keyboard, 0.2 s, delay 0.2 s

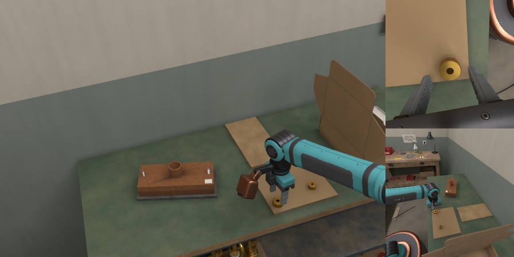R 211 1079 994, 0 100 0, 40 0 -92, 57. Base. Camera 1138, -5 61 79, 100 8 0

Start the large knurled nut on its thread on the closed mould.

> a1 f12 w1
